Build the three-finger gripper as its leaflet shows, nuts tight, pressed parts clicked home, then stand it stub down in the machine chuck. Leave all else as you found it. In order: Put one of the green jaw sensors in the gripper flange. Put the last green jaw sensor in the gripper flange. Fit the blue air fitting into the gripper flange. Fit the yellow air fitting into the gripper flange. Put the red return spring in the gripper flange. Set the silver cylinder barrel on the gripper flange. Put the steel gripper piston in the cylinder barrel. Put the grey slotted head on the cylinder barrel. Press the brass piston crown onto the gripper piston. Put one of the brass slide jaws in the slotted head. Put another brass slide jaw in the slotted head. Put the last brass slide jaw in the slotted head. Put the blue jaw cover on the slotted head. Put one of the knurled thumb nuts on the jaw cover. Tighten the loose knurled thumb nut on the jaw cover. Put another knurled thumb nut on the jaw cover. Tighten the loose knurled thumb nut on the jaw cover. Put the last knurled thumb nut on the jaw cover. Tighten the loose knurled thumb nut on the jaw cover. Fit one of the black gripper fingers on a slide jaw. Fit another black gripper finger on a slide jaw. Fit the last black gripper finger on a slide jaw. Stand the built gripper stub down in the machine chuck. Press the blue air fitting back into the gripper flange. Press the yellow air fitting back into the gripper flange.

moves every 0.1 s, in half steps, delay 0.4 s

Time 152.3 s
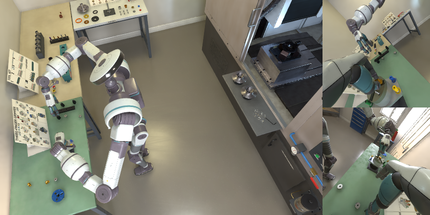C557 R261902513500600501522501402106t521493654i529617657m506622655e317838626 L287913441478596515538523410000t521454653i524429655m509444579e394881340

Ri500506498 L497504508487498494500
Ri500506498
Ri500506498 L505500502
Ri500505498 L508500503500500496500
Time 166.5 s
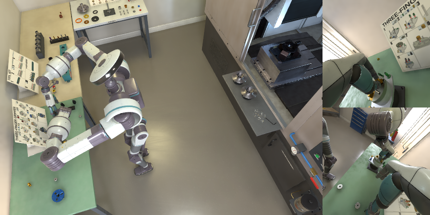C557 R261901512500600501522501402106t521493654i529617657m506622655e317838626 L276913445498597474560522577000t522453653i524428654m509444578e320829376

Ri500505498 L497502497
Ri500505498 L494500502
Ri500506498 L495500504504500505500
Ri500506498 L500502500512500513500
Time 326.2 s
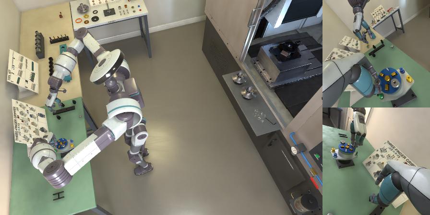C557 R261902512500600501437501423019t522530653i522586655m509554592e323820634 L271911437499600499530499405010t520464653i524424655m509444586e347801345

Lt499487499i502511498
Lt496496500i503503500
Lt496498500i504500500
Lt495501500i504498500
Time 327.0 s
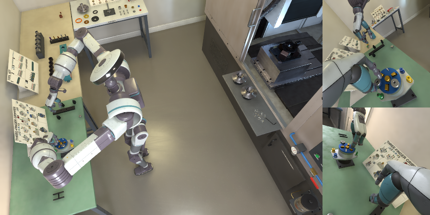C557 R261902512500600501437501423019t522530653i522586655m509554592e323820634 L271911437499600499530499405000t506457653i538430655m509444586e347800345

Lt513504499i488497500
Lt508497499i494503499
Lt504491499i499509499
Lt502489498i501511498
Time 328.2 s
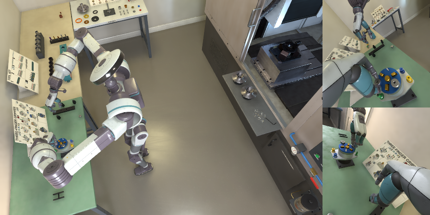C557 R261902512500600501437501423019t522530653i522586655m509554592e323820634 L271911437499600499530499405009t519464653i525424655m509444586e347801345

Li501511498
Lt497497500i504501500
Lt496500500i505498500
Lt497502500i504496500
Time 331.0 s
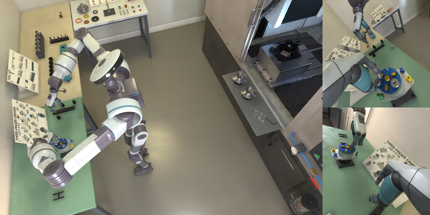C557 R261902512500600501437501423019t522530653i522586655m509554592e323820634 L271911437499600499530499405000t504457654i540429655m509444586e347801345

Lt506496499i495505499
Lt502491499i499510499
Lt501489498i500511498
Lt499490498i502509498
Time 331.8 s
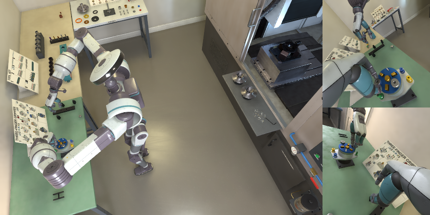C557 R261902512500600501437501423019t522530653i522586655m509554592e323820634 L271911437499600499530499405010t522464653i524423655m509444586e347801345

Lt496487499i505511498
Lt497486499i504511498
Lt498486499i502511498
Li501510497
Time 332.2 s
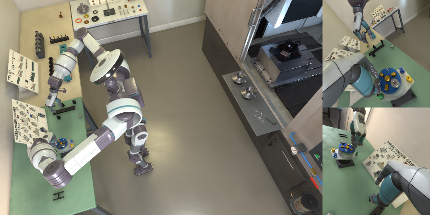C557 R261902512500600501437501423019t522530653i522586655m509554592e323820634 L271911437499600499530499405008t517463653i527425655m509444586e347801345

Lt496498499i503501500
Lt495501499i505498500
Lt497503500i503496500
Lt503506500i498493500
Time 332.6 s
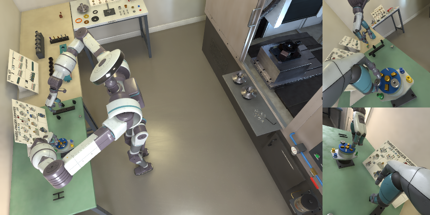C557 R261902512500600501437501423019t522530653i522586655m509554592e323820634 L271911437499600499530499405001t509458654i536429655m509444586e347800345

Lt510509500i490491500
Lt516508500i486492500
Lt514505500i487496500
Lt509499499i493502499
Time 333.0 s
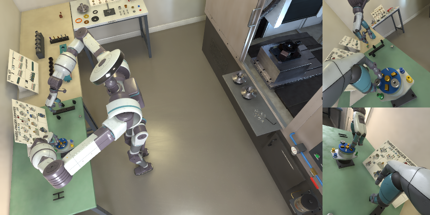C557 R261902512500600501437501423019t522530653i522586655m509554592e323821634 L271911437499600499530499405001t504458653i541429655m509444586e347801345

Lt504492499i498508499
Lt502489498i500511498
Lt499490498i501509498
Lt498490498i502509498
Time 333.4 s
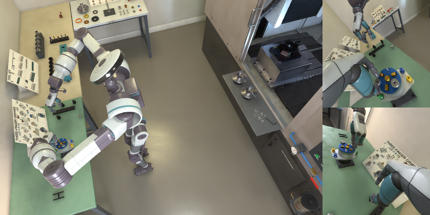C557 R261902512500600501437501423019t522530653i522586655m509554592e323820634 L271911437499600499530499405014t519466653i527419655m509444586e347801345

Lt497490498i503509498
Lt496489498i504509498
Lt495488498i505510498
Lt496487498i506510497
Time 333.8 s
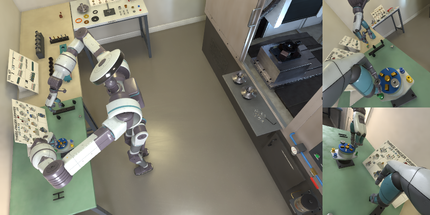C557 R261902512500600501437501423019t522530653i522586655m509554592e323820634 L271911437499600499530499405010t522464653i524424654m509444586e347801344

Lt497486499i505511498
Lt498486499i503511498
Li501511498
Lt496496499i503502499
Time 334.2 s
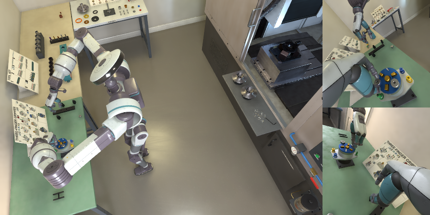C557 R261902512500600501437501423019t522530653i522586655m509554592e323820634 L271911437499600499530499405008t516463653i529425655m509444586e347801345

Lt495499499i504499499
Lt495501500i504497500
Lt500504500i500494500
Lt508508500i494492500
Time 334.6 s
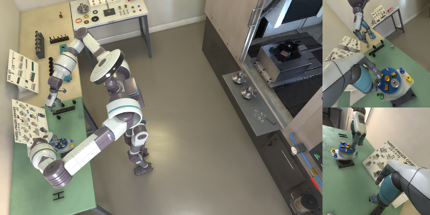C557 R261902512500600501437501423019t522530653i522586655m509554592e323820634 L271911437499600499530499405001t509458654i536429655m509444586e347800344

Lt515509500i487491500
Lt516508500i486493501
Lt511502499i490499500
Lt505495499i495506499
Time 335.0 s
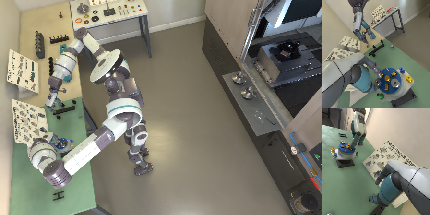C557 R261902512500600501437501423019t522530653i522586655m509554592e323820634 L271911437499600499530499405002t503458653i541427655m509444586e347801345

Lt502489498i499511498
Lt499489498i501511498
hold
Lt497490498i503509498
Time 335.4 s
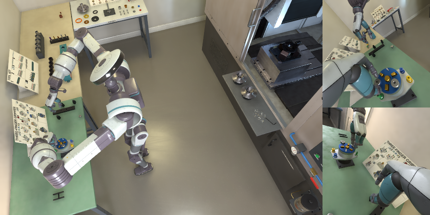C557 R261902512500600501437501423019t522530653i522586655m509554592e323820634 L271911437499600499530499405015t521467653i525418655m509444586e347801345

Lt497490498i505509498
Lt496489499i506510498
Lt496488498i506510497
Lt496487498i504511497
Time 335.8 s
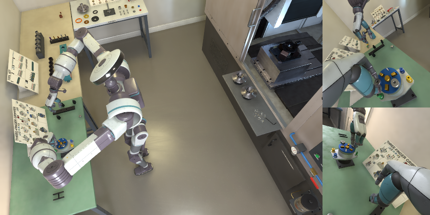C557 R261902512500600501437501423019t522530653i522586655m509554592e323820634 L271911437499600499530499405009t521464653i524424655m509444586e347801344

Lt497486498i503511497
Lt499487499i502511498
Lt496496500i503503500
Lt496498500i504500500
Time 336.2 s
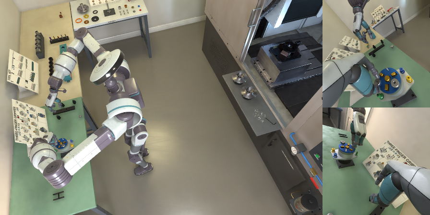C557 R261902512500600501437501423019t522530653i522586655m509554592e323820634 L271911437499600499530499405007t515462653i531426655m509444586e347801345

Lt495501500i504497500
Lt498502500i502496500
Lt504507500i496493500
L500500500t512509500i489492500
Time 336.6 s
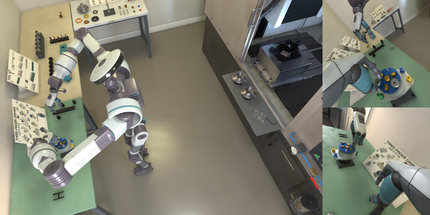C557 R261902512500600501437501423019t522530653i522586655m509554592e323820634 L271911437499600499530499405000t508457653i538430655m509444586e347800345

Lt516508500i485492500
Lt513504499i488497500
Lt508497499i494503499
Lt503491499i498509499
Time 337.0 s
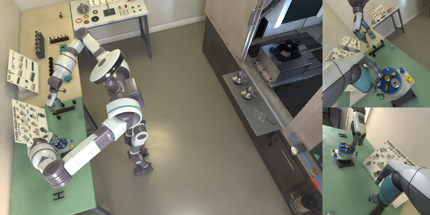C557 R261902512500600501437501423019t522530653i522586655m509554592e323820634 L271911437499600499530499405004t505460654i539426655m509444586e347801345

Lt502489498i501511498
Lt499490498
Lt498490498i502509498
Lt497490498i504509498
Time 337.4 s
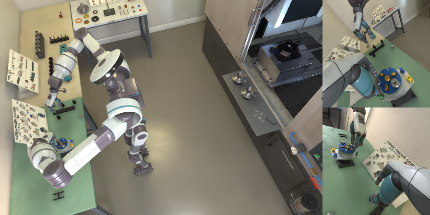C557 R261902512500600501437501423019t522530653i522586655m509554592e323820634 L271911437499600499530499405014t521466653i524420654m509444586e347801345

Lt496489498i505509498
Lt496488498i506510498
Lt496487498i505510497
Lt497486498i504511497
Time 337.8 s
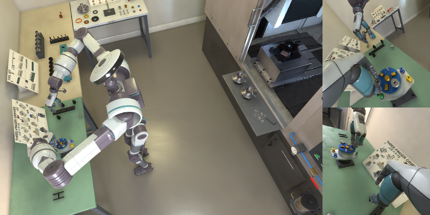C557 R261902512500600501437501423019t522530653i522586655m509554592e323820634 L271911437499600499530499405010t520464653i524424655m509444586e347801345

Lt498486499i502511498
Li501511498
Lt497497500i504501500
Lt496500500i505498500
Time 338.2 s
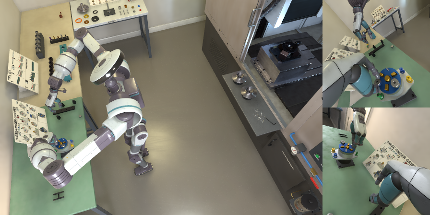C557 R261902512500600501437501423019t522530653i522586655m509554592e323820634 L271911437499600499530499405006t513461653i532426655m509444586e347801345

Lt496502500i503496500
Lt502505500i499494500
Lt509508500i492492500
Lt515509499i486491500
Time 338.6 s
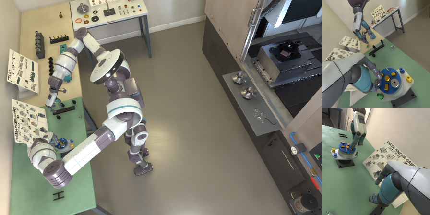C557 R261902512500600501437501423019t522530653i522586655m509554592e323820634 L271911437499600499530499405000t507457654i538431655m509444586e347801345

Lt514507499i486493500
Lt509500499i491500499
Lt505494499i497507499
Lt502489499i500511499
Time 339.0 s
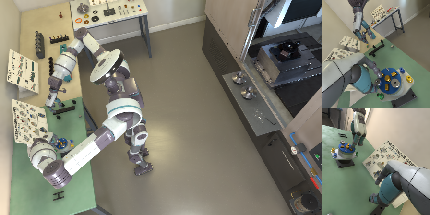C557 R261902512500600501437501423019t522530653i522586655m509554592e323820634 L271911437499600499530499405006t508461654i538425655m509444586e347801345

Lt500489499i501511499
Lt499490498i502509498
Lt497490498i503509498
Lt496489498i504509497
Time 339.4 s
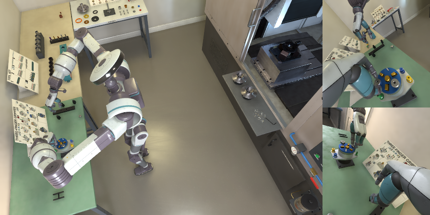C557 R261902512500600501437501423019t522530653i522586655m509554592e323820634 L271911437499600499530499405012t521465653i524421654m509444586e347801345

Lt496488498i505509497
Lt496487498i506510497
Lt497487498i505511498
Lt498486499i504511498
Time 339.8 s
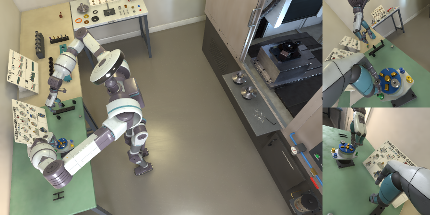C557 R261902512500600501437501423019t522530653i522586655m509554592e323820634 L271911437499600499530499405009t520464653i525424655m509444586e347801345

Lt499487499i501511498
Lt496496500i503502500
Lt496499499i504499500
Lt496501499i505497499
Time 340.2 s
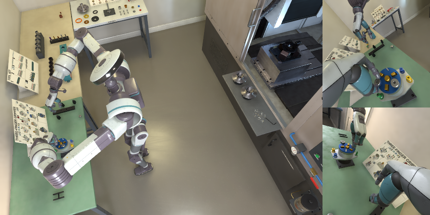C557 R261902512500600501437501423019t522530653i522586655m509554592e323820634 L271911437499600499530499405004t512460653i533427655m509444586e347801345

Lt499504500i501495500
L500500500t506508500i495492500
Lt513509500i488491500
Lt516507500i485493500
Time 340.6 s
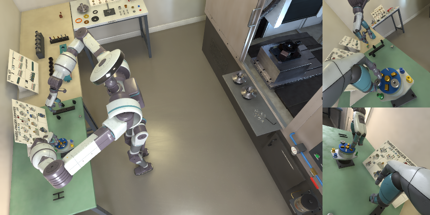C557 R261902512500600501437501423019t522530653i522586655m509554592e323820634 L271911437499600499530499405000t506457654i539430655m509444586e347801345

Lt512503500i489498500
Lt506496499i494505499
Lt503490498i499510498
Lt502489498i501511498
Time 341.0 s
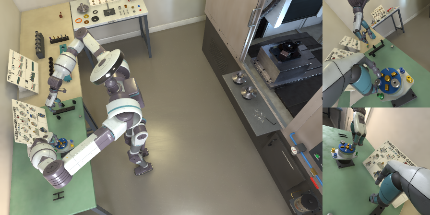C557 R261902512500600501437501423019t522530653i522586655m509554592e323820634 L271911437499600499530499405010t510463653i535422655m509444586e347801345

Lt499490498
hold
Lt498490498i503509498
Lt498490498
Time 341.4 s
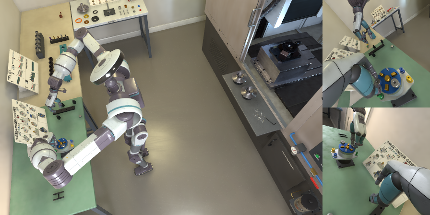C557 R261902512500600501437501423019t522530653i522586655m509554592e323820634 L271911437499600499530499405011t522465653i524423654m509444586e347801345

Lt498490498i504509498
Lt498490498
Li503509498
Lt499489498
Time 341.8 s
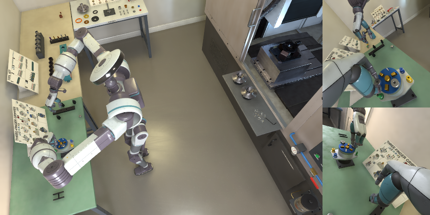C557 R261902512500600501437501423019t522530653i522586655m509554592e323820634 L271911437499600499530499405009t520464653i524424654m509444586e347801345

hold
Lt498500500i501498500
Lt498503500i502495500
Lt499504500i502495500
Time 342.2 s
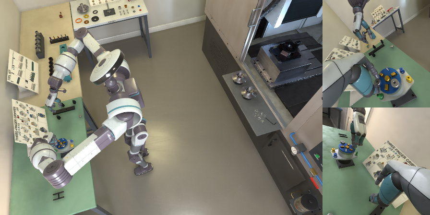C557 R261902512500600501437501423019t522530653i522586655m509554592e323820634 L271911437499600499530499405008t516463653i529425655m509444586e347801345

Lt502503500i499496500
Lt505503500i495497500
Lt508502500i493498500
Lt506500500i494500500
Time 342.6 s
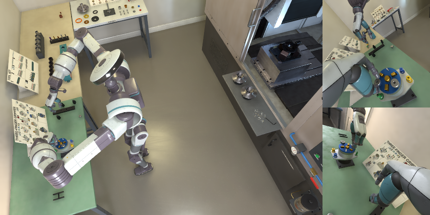C557 R261902512500600501437501423019t522530653i522586655m509554592e323820634 L271911437499600499530499405008t514463653i530424655m509444586e347801345

Lt504497499i497503499
Lt502492499i499508499
Lt502489498i501511498
Lt499490498i501510498
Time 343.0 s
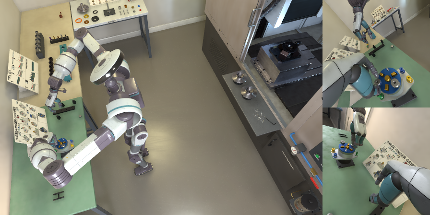C557 R261902512500600501437501423019t522530653i522586655m509554592e323820634 L271911437499600499530499405015t518467653i527419655m509444586e347801345

hold
hold
Li502508498
hold
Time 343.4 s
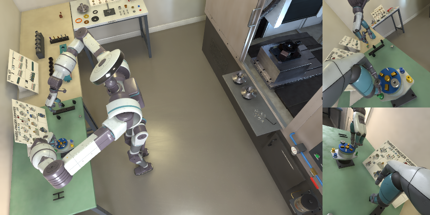C557 R261902512500600501437501423019t522530653i522586655m509554592e323820634 L271911437499600499530499405010t522464653i524423655m509444586e347801345

Lt499490498
hold
hold
hold
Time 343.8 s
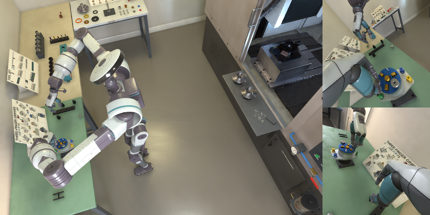C557 R261902512500600501437501423019t522530653i522586655m509554592e323820634 L271911437499600499530499405010t521464653i524424655m509444586e347801345

Lt502492498i501507498
Lt501497499i501501499
Lt501503500i501496500
Lt500504500i501495500
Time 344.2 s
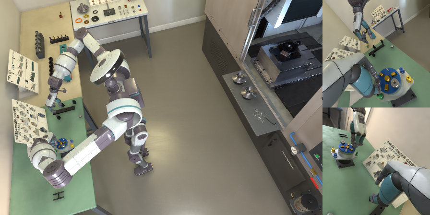C557 R261902512500600501437501423019t522530653i522586655m509554592e323820634 L271911437499600499530499405009t519463653i525424655m509444586e347801345

Li500496500
Lt501502500i498498500
Lt502501500
hold
